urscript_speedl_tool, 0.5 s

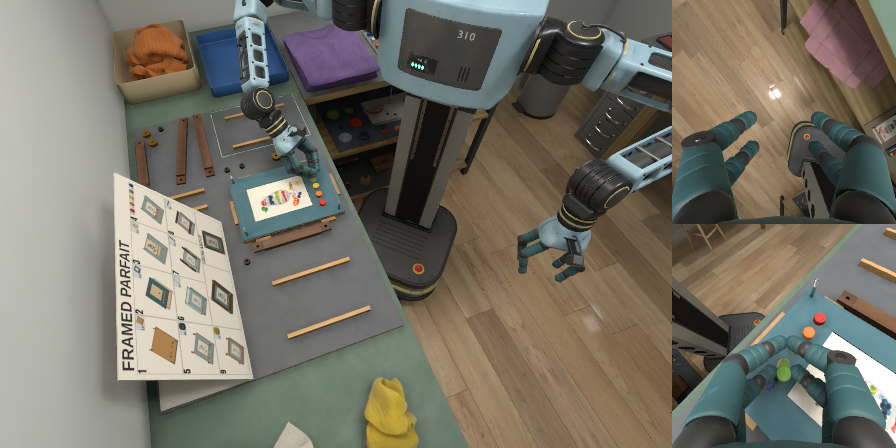R -73 788 687, 58 74 -34, -51 0 -86, 0, tips 19 -4 131, 19 9 130, -19 15 131, -19 -16 131. L 426 707 350, -5 98 -19, -97 0 26, 56, tips 19 36 131, 19 -36 131, -19 -36 131, -19 36 131. Base. Camera 1636, 0 84 54, 100 1 0

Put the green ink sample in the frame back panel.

speedl(in_tool([0.001, -0.003, 0.037, 0.00, 0.00, 0.00]), a=5) # right
rq_move(255) # right
set_thumb([0.000, 0.000, 0.000]) # right
set_index([0.000, 0.000, 0.000]) # right
set_middle([0.000, 0.000, 0.000]) # right
set_ring([0.000, 0.000, 0.000]) # right
speedl(in_tool([0.000, 0.000, 0.000, 0.00, 0.00, 0.00]), a=5) # left
rq_move(127) # left
set_thumb([0.000, 0.000, 0.000]) # left
set_index([0.000, 0.000, 0.000]) # left
set_middle([0.000, 0.000, 0.000]) # left
set_ring([0.000, 0.000, 0.000]) # left
set_base([0.000, 0.000, 0.000])
